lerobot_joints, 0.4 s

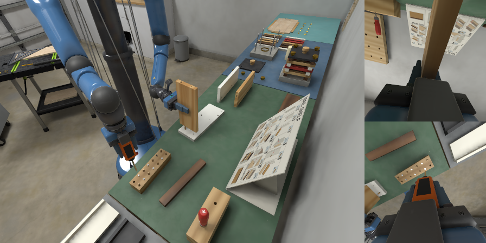R joints -16 34 69 0 -103 0, 610 -68 1024, 0 0 -100, 27 -96 0, 46. L joints -27 -20 86 -106 -57 -62, 449 233 981, 89 46 0, -46 89 0, 22. Torso joints 831. Base. Camera 1080 3 1557, -68 21 -70, 35 93 -7
{"right_j1.pos": -15.7, "right_j2.pos": 33.6, "right_j3.pos": 69.1, "right_j4.pos": -0.1, "right_j5.pos": -102.7, "right_j6.pos": -0.1, "right_grip.pos": 49, "left_j1.pos": -26.7, "left_j2.pos": -19.6, "left_j3.pos": 86.5, "left_j4.pos": -105.6, "left_j5.pos": -57.3, "left_j6.pos": -62.4, "left_grip.pos": 24, "t1.pos": 831.5, "forward.pos": 0.0, "left.pos": 0.0, "turn_left.pos": 0.0}

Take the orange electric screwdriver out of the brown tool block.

{"right_j1.pos": -15.5, "right_j2.pos": 33.6, "right_j3.pos": 68.0, "right_j4.pos": -0.1, "right_j5.pos": -101.5, "right_j6.pos": -0.2, "right_grip.pos": 39, "left_j1.pos": -26.8, "left_j2.pos": -19.3, "left_j3.pos": 85.4, "left_j4.pos": -106.1, "left_j5.pos": -57.6, "left_j6.pos": -61.5, "left_grip.pos": 1, "t1.pos": 831.6, "forward.pos": 0.0, "left.pos": -0.1, "turn_left.pos": 0.0}
